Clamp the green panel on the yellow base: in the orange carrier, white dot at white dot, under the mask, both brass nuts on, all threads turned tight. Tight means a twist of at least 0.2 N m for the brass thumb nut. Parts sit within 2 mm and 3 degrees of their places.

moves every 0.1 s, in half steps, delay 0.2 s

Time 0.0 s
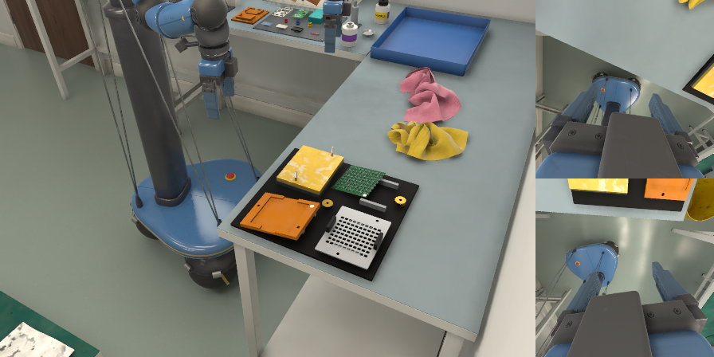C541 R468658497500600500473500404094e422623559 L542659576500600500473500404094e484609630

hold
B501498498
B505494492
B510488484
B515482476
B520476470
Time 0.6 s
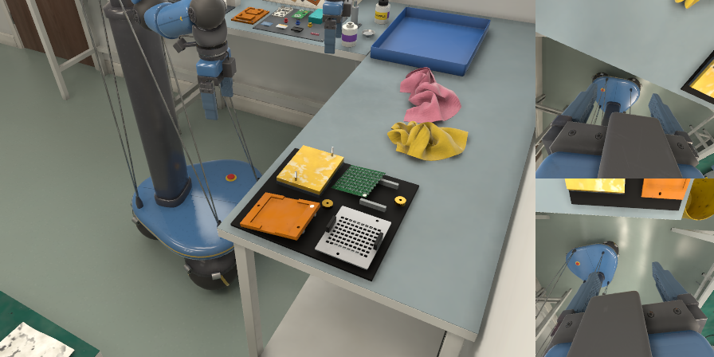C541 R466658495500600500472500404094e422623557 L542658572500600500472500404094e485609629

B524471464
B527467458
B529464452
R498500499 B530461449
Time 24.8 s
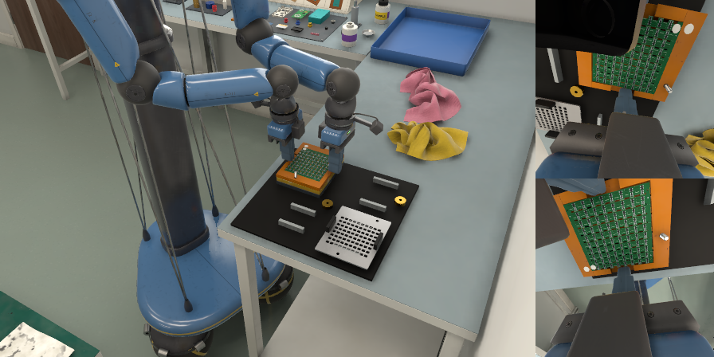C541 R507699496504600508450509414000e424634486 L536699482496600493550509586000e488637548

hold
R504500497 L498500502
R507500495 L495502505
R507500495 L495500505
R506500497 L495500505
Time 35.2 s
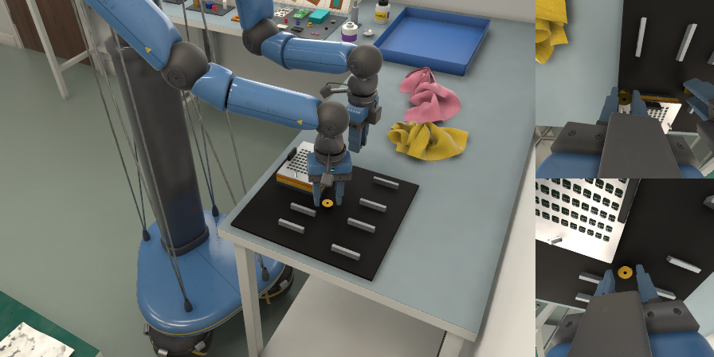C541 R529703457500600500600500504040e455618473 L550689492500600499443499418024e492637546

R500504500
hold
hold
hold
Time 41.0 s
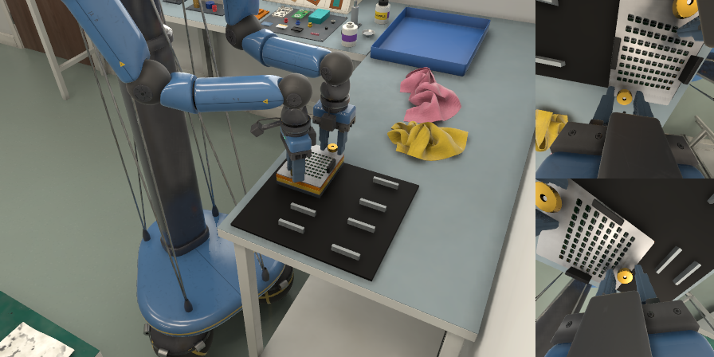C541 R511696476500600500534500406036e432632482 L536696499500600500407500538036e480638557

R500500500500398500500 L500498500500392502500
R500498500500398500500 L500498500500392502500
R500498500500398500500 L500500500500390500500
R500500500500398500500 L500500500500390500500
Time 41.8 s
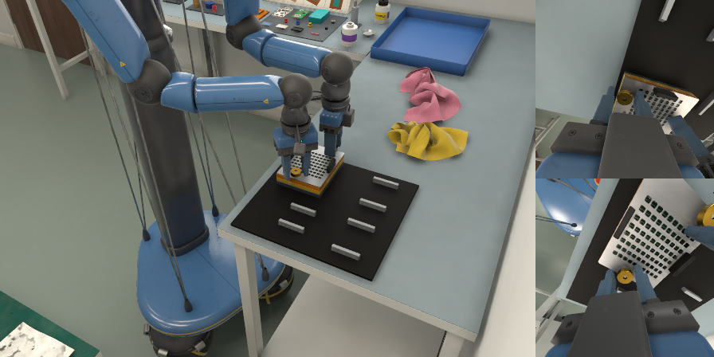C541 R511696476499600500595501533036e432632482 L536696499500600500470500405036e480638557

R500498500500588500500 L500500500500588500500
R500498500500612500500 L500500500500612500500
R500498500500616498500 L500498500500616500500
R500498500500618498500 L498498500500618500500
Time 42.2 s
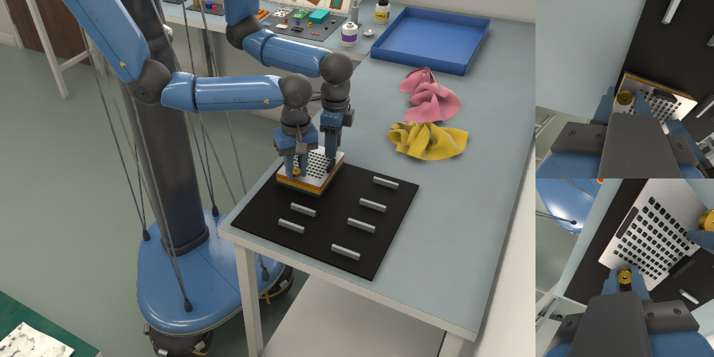C541 R511696476499600500598501518023e432632482 L536696499500600500456500410036e480638557

R500500500500618500500 L500498502500618500500
R500500500500618500500 L500498502500618500500
R500498500500618500500 L500498502500616498500
R500498500500618500500 L500498502500616498500
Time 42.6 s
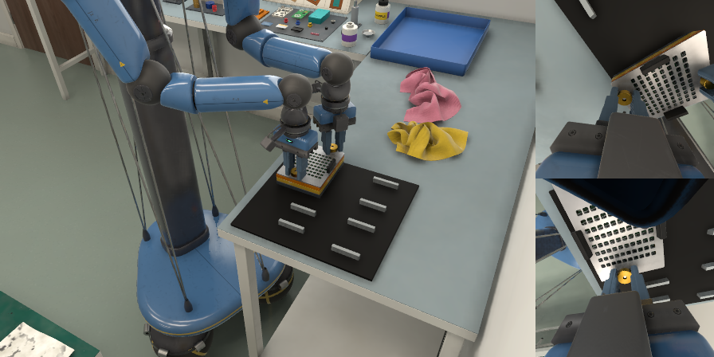C541 R511696476500600500576500434023e432632482 L536696499499600500402500479025e480638556

R500500500500618500500 L500498502500618500500
R500500500500618500500 L500498502500618500500
R500500500500618500500 L500498502500618498500
R500500500500616500500 L502498502500618498500
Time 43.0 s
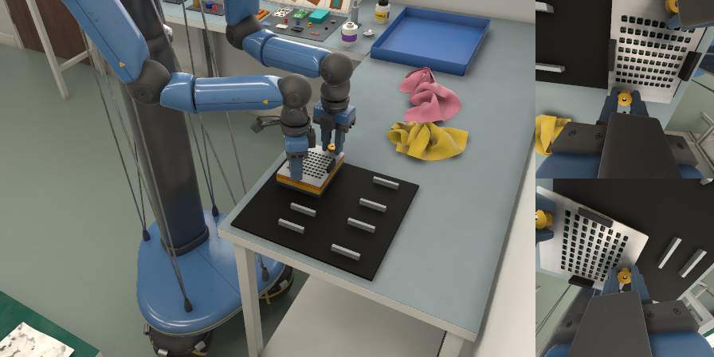C541 R511696476500600500495500400023e431632482 L536696499500600500422500563025e480638556

R500498500500610500513 L502498502500610498511
R500498500500584500500 L502498502500582498500
R500498500500542500500 L502498500500542500500
R500498500500474500500 L502498500500474500500
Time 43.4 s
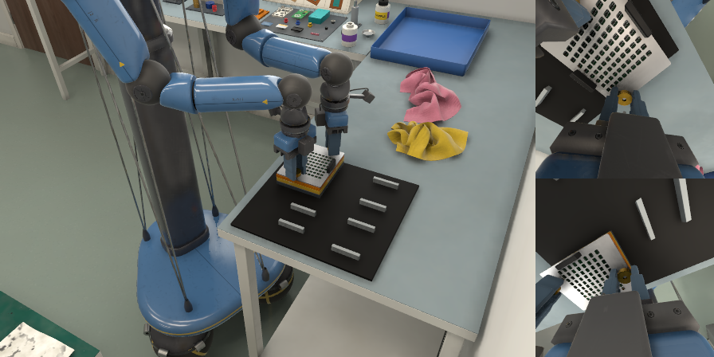C541 R511696476500600500420500440023e431632482 L536696499500600500499500600025e480638557

R500498500500412500500 L500500502500412500500
R500500500500386500500 L498500502500386500500
R500500500500384500500 L500500500500384500500
R498500500500384500500 L500500498500384500500
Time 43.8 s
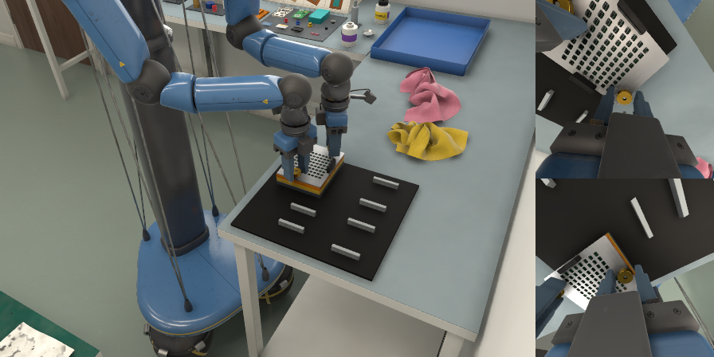C541 R511696476500600500429500429036e431632482 L536696499500600500485500599036e480638556

R498500500500382500500 L500500500500382500500
R500500500500382500500 L500498500500382500500
R500500500500382500500 L500498500500384500500
R500500500500382500500 L500500500500382500500
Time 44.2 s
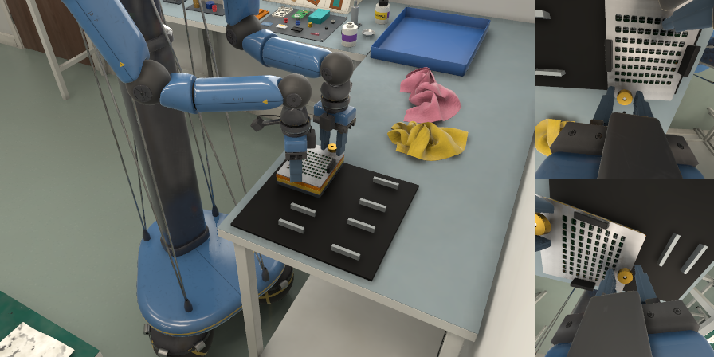C541 R511696476500600500511500401036e431632482 L536696499500600500413500550036e480638557

R500500500498384500500 L500500500500382500500
R500498500498384500500 L498500500500382500500
R500498500500382500500 L498500500500384500500
R500500500500382500500 L500498500500384502500
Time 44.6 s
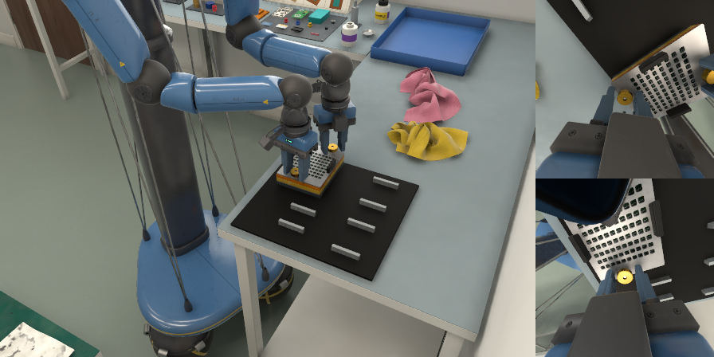C541 R511696476500600500585500447036e432632482 L536696499500600500407500463036e480638557

R500500500500388500464 L500498500500388502464
R500500500500416500500 L500500500500416500500
R500500500500450500500 L500500500500450500500
R498500500500478500500 L500500500500478500500
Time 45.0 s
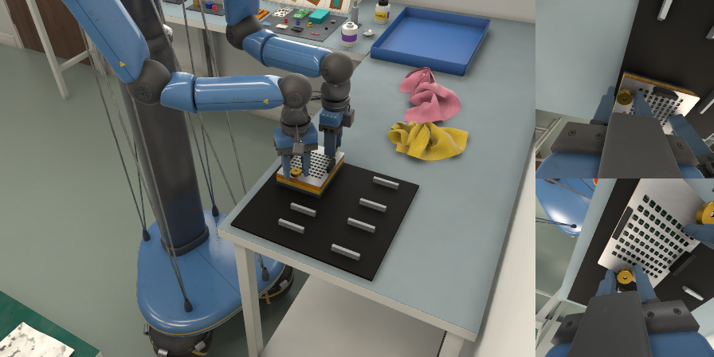C541 R511696476500600500595500532036e432632482 L536696499499600500469500405036e480638556

R498498500500494500500 L500500500500494500500
R500498500
hold
hold
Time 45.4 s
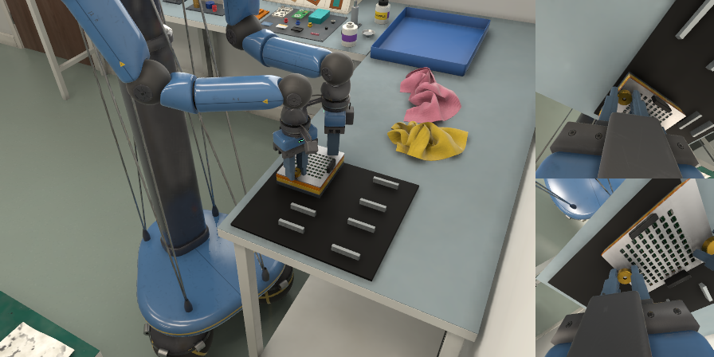C541 R511696476500600500585500553024e432632482 L536696499500600500492500400025e480638556

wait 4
R500496500
hold
hold
R500496500500544500500 L500500500500548500500
R500496500500588500500 L500500500500596500500
R500496500500600500500 L500500500500612500500
R500496500500602500500 L500500502500614500500
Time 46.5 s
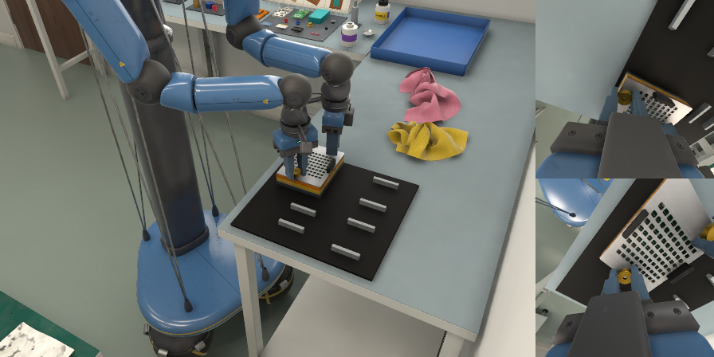C541 R511696476500600500595500532023e432632482 L536696499499600500467500406025e480638556

R500496500500604500500 L500500502500614500500
R500496500500602500500 L500500502500612500500
R500496500500602500500 L500500502500612500500
R500496500500604500500 L500500502500614500500
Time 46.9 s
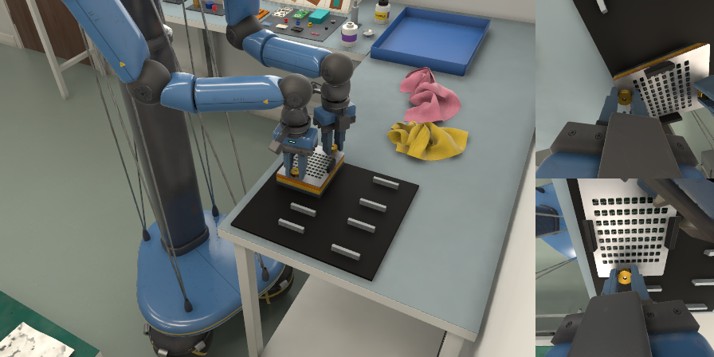C541 R511696476500600500590500455023e432632482 L536696499500600500407500464025e480638556

R500496500500602500500 L500500502500614500500
R500496500500602500500 L500500502500614500500
R500496500500602500500 L500500502500614500500
R500496500500602500500 L500500502500612500500
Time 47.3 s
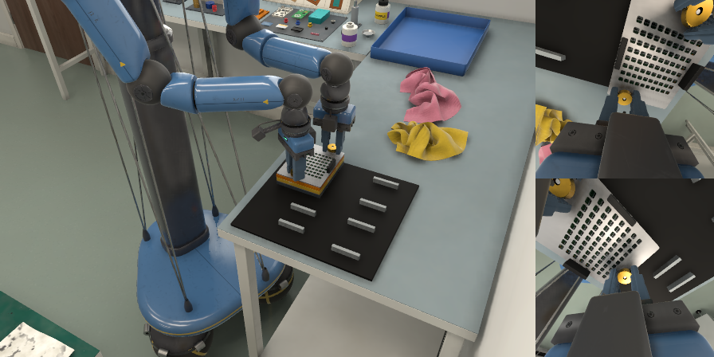C541 R511696476500600500532500405023e432632482 L536696499500600501412500548025e480638556

R500496500500602500500 L500500502500612500500
R500496500500604500500 L500500502500614500500
R500496500500604500500 L500500502500614500500
R500496500500598500513 L500500500500608500511
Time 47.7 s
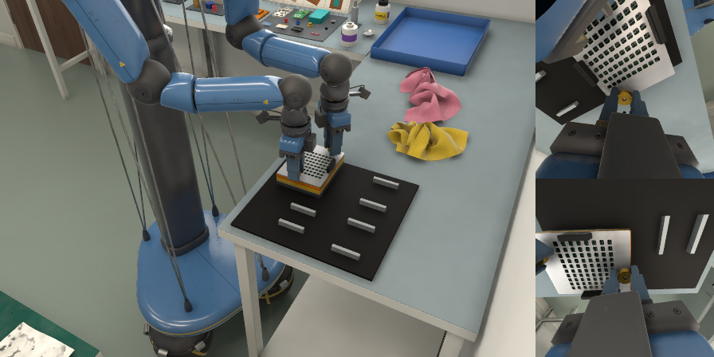C541 R511696476500600500456500410023e432632482 L536696499500600500480500598025e480638557

R500496500500574500500 L500500500500580500500
R500496500500540500500 L500500500500542500500
R500496500500478500500 L500500500500476500500
R498500500500424500500 L500500500500416500500
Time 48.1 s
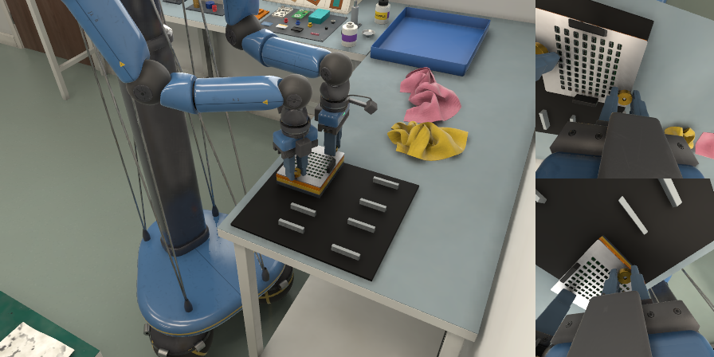C541 R511696476500600500411500454030e432632482 L536696499500600500547500588030e480638557

R498502500500402500500 L500498500500390500500
R498502500500398500500 L500498500500386500500
R498500500500398500500 L500500500500386500500
R500500500500398500500 L500500500500386500500
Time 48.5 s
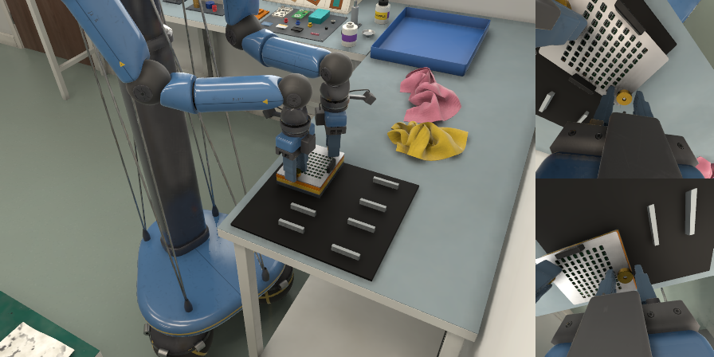C541 R511696476500600501448501414036e432632482 L536696499500600500487500599036e480638557

R500500500500396500500 L500498500500386500500
R500500500500398500500 L500498500500388500500
R500498500498398500500 L500500500500388500500
R500498500498398500500 L500500500500386500500
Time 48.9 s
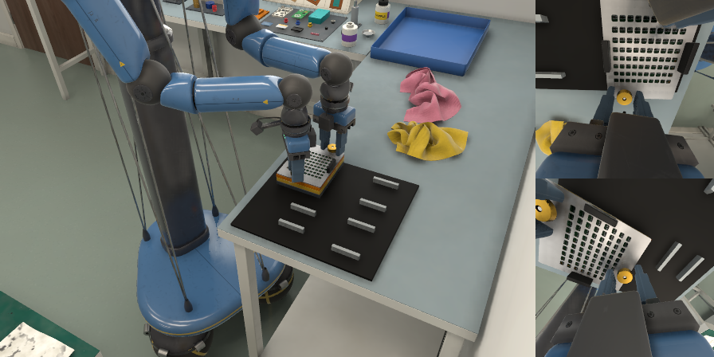C541 R511696476500600501525501403036e432632482 L536696499500600500416500554036e480638557

R500500502500398500500 L500500500500386500500
R500500500500396500500 L500500500500386500500
R500500500500396500500 L500500500500386500500
R498500500500398500500 L500498500498386500500
